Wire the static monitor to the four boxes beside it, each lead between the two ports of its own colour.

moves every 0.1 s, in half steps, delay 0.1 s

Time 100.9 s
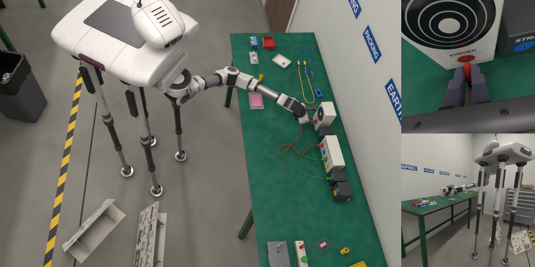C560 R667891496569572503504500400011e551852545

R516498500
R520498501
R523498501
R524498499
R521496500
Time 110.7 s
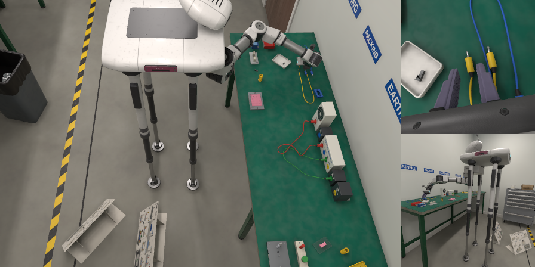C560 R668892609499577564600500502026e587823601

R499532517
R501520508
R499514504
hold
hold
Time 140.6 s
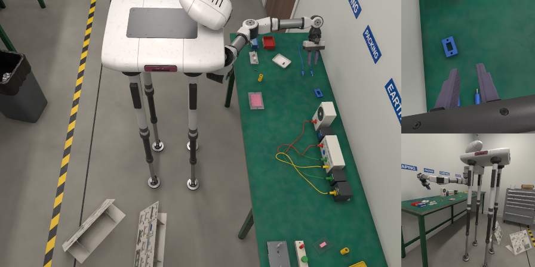C560 R672864582503582442400500496026e581825605

R507576590504520501500
R506574576504516501500
R505568559504510501500
R503556539
R503538522502502499500
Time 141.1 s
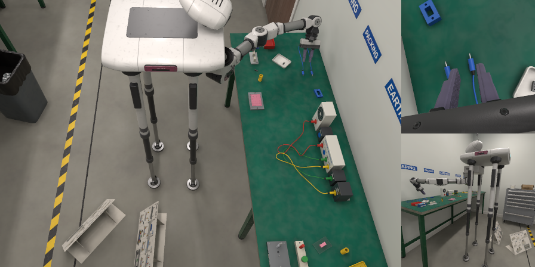C560 R673880598496582444400500508026e591828597

R503518509
R503506501
R500502500
hold
hold
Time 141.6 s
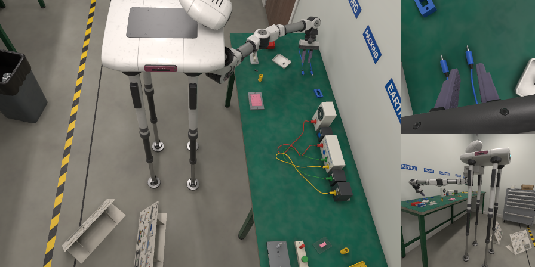C560 R673884600496583444400500508026e594830594

hold
R501506496
R499516490
R497530480
R497540472
R496544468
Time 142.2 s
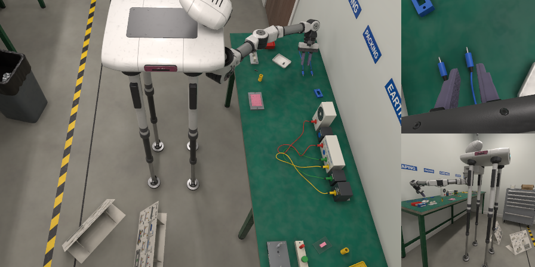C560 R673889596496583444400500508026e591833596

R495544472501498502500
R497538480
R500532487
R500522494
R501512496
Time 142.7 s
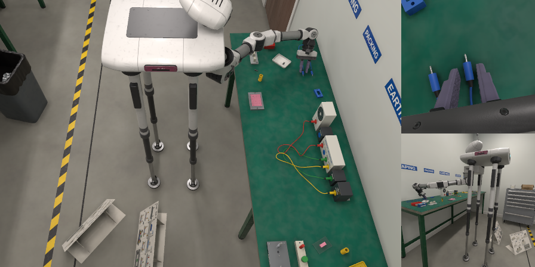C560 R672898592495583444400500508026e589838597

hold
R500504500500500500474
hold
hold
hold
hold
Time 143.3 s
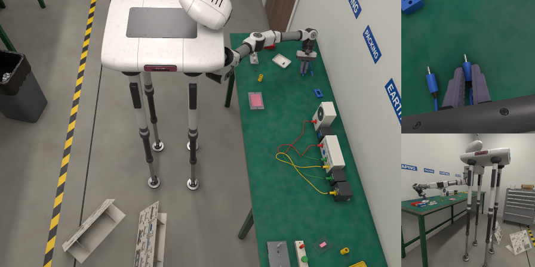C560 R672898592495583444400499508011e589839597

hold
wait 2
R503492497
R503476495
R500448494499498498500
R499422492500494500500
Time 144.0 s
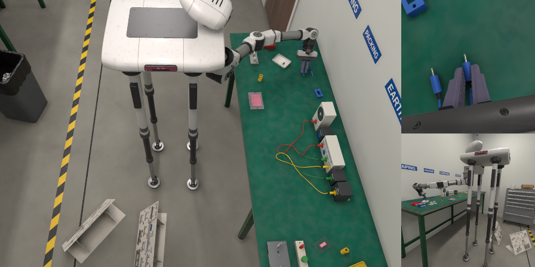C560 R672895591495583444400500507011e589838598

R499400490500490500500
R501388489500486500500
R501382491500484500500
R502380493498482501500
R501382496498480501500
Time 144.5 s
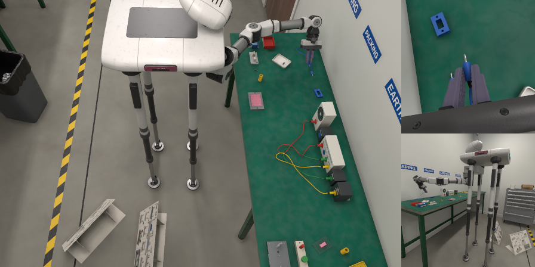C560 R672866589503583445400500495011e582825604

R501382496497480499500
R501382496500480500500
R501382497500480500500
R501382497500482500500e492434494
R501382496498482501500e492432490
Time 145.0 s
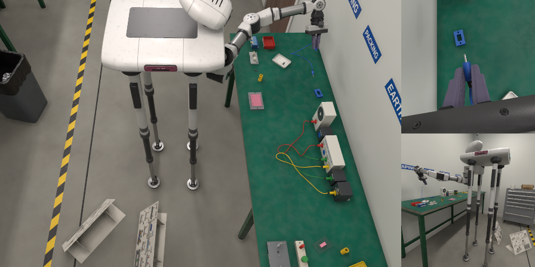C560 R673839588512583446402500479011e579813605

R500382494498480501500
R497382491499480498500
R493384485499480498500
R489388479500482500500
R485392467500482500500
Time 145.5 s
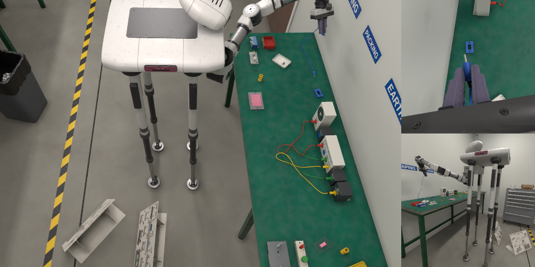C560 R672807586522583449408500461011e577794602

R480398454500480500500
R472408442500480500500
R466420429498480501500
R460438418498482501500e462476506
R455454410498482501500e470496512
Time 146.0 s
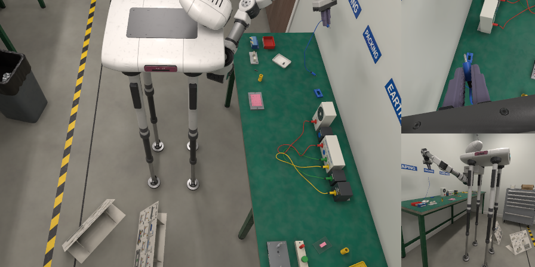C560 R666786573530583453415500447011e571784601

R451472405500482500500e476510516
R452484400500480500500e486516515
R449494399498480501500e487510511
R449500397498480501500e496512508
R449506397498480501500e499504503
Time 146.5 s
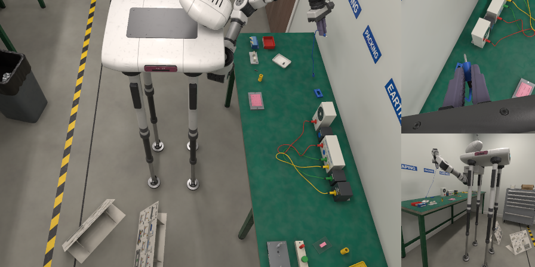C560 R652781546538583459427500432011e565785604

R450510396498482501500e512506498
R450518396498482501500e515498493
R450522396498480501500e529500486
R451526398501480502500e530492482
R453530398501480502500e542492473
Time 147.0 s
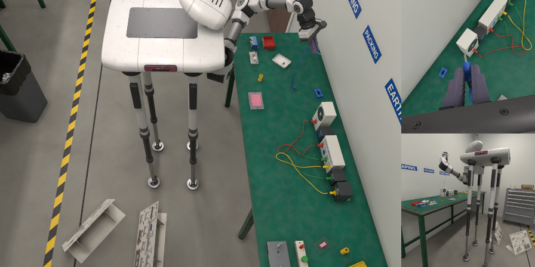C560 R639785520545583466440500420011e569785602

R457532398500482500500e552492466
R460536400498480501500e574506456
R462542401498480501500e579504446
R467550401498480501500e580502437
R474556403500480500500e568490433
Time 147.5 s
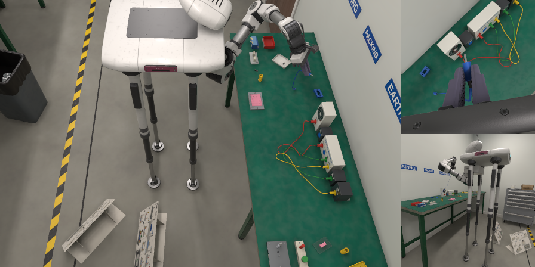C560 R630794497549583474453500412011e582784593

R480562408500480500500e571496423
R488572413500480500500e565498423
R496580419498482501500e570518420
R507586426498480501500e561516423
R513590432498480501500e549510425
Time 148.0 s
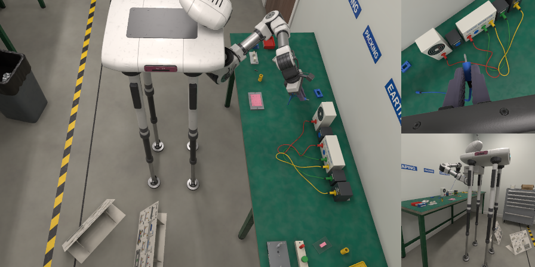C560 R627814473553583483470500405011e603785570

R520594441500480500500e548524429
R525598447500480500500e552548430
R533604455500480500500e547552438
R540604461500480500500e535542446
R542602469499480498500
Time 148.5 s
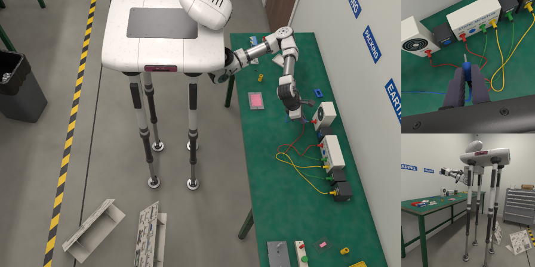C560 R633836461555583492485501401011e613792556

R545602472497480499500
R551604475498482501500
R551604476500484500500
R554602478500488500500
R556600479500492500500
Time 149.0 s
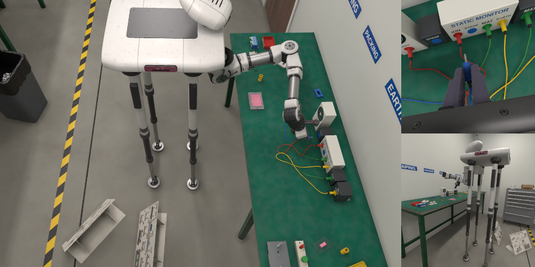C560 R644863454556583501501500400011e619803544

R561598482
R562596483
R559584488499500498500
R555570494
R544548498
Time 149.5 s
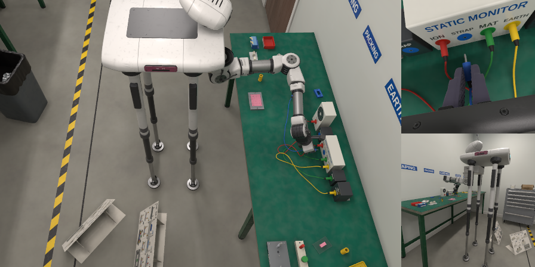C560 R658886449556583503504501400011e622817537

R530530501
R515514499
hold
hold
hold
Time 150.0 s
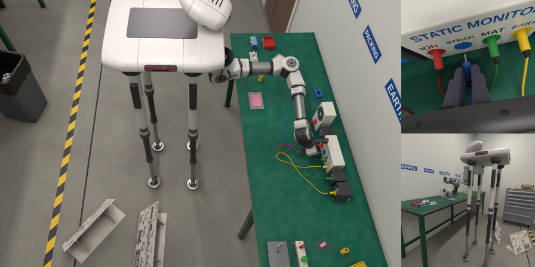C560 R664892449556583502504500400011e622821535

hold
R503498501
R504496501
R508496499
R510496499498498501500
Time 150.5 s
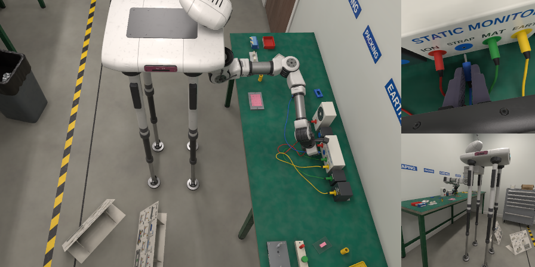C560 R664892449556583502504500400011e622821536

R511498501
R511498501
R513500500
R513500500
R513500500
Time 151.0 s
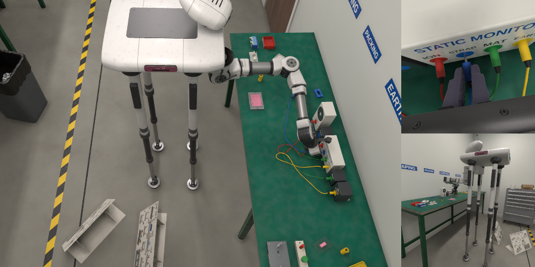C560 R667891449556583502505500400011e622821535

R513498502
R515498501
R515498501
R515498501
R520498502
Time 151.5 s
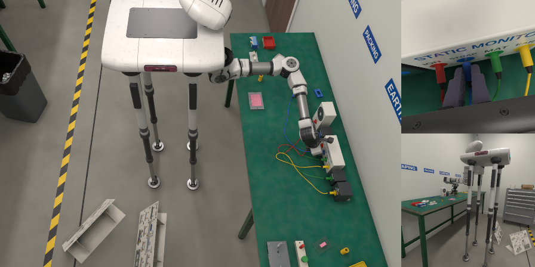C560 R669891449555584502505500400011e622821535

R522498501
R522496501
R520496502
hold
R518496502
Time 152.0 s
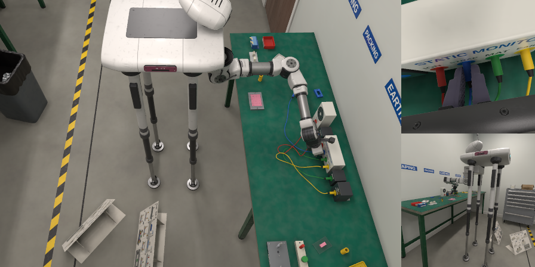C560 R670891449554584502504500400011e622822535

R513498502
R511498501
R507498502
R503498501
R501498502
R498498501501500497500
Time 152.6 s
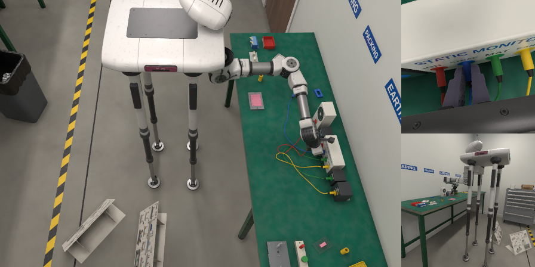C560 R670891449555583502504500400011e622822535

hold
hold
R500500500500500500500
hold
hold
hold
R498500501500500500515
R498498501
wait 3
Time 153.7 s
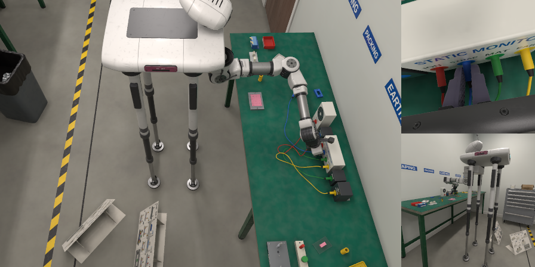C560 R670891449556583502504500400015e622821535

hold
R496498501
R489490504500498500500
R477480514499494498500
R464468531501486497500
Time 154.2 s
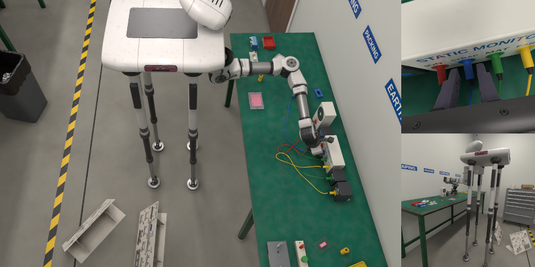C560 R669890450556583502505500400026e622821536

R457462554501478497500
R455462579501468497500
R458468601501462496500
R462472614503458495500
R467478621503458495500
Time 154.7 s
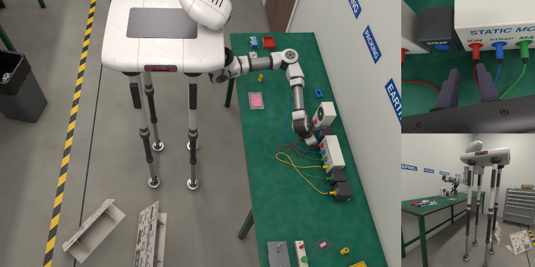C560 R659882465556581514525500403026e621816545

R470484624503458497500
R473488627503458497500e474460561
R477492626505456496500e472450560
R477494628505456496500e467450560
R477500628505456496500e464452556
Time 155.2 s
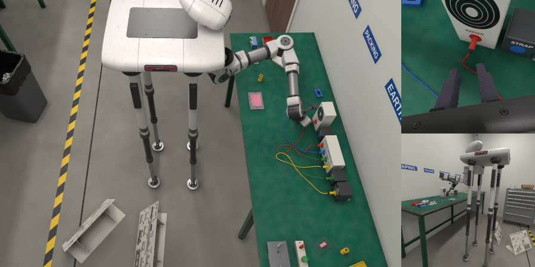C560 R652877495551578535557500418026e615808562

R479504627505458496500e462460557
R480508623505460496500
R479514615504462499500
R482522599504468499500
R486526577504476499500
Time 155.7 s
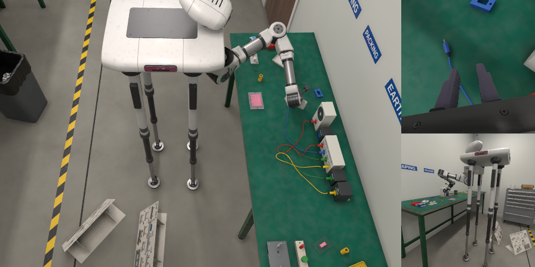C560 R647879526537575554582500443026e606801577

R491524547502486499500
R496518525
R499510509500498500500
hold
hold
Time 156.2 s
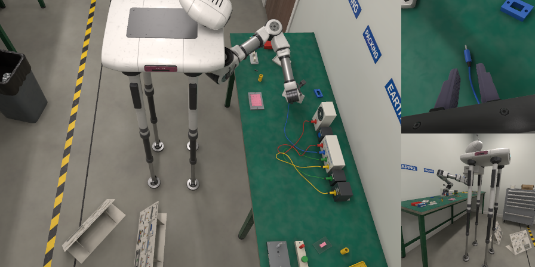C560 R645884538531575559588500453026e602804583

hold
hold
hold
R502500499
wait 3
R504508507
R507516515
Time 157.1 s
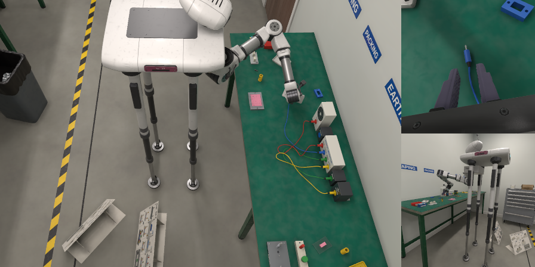C560 R645884538531574559589500453026e602804582

R513528527
R517534537
R518540540
R517542537
R513538527
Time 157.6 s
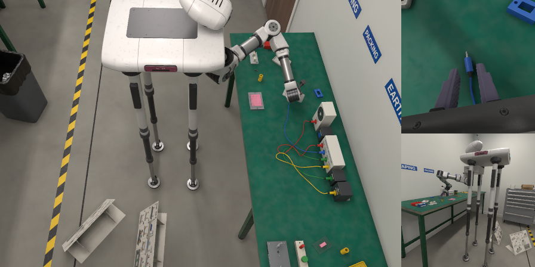C560 R648892545531574559589500454026e600808586

R510532516
R504520507
R501514504
R501506502
hold
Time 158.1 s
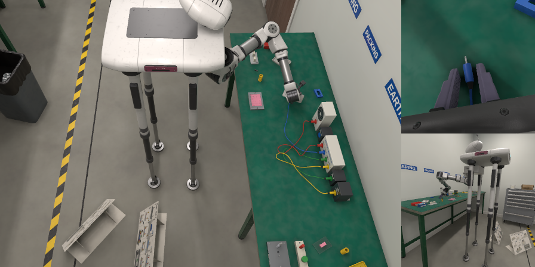C560 R650898548531574559589500454026e600810587

R500504500502500499474
hold
hold
hold
hold
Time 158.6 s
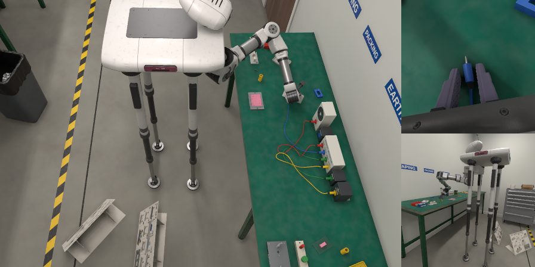C560 R650898548531574560589500454018e601811586

hold
R503504501
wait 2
R502492499498502501500
R501480496498506501500
R494458483500514500500
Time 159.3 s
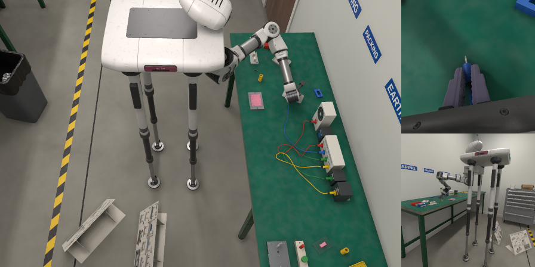C560 R650897548531574559588500453011e600809587

R487444468502520499500
R482434451502528499500
R478434436500532500500
R477442419500536500500
R480454408500538500500e514464468
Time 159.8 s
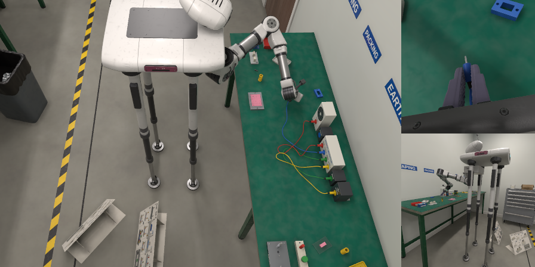C560 R647884539542574553578500437011e598801587

R484470402500538500500
R490480396500538500500
R495490392500538500500
R501496390500538500500
R505502391500538500500
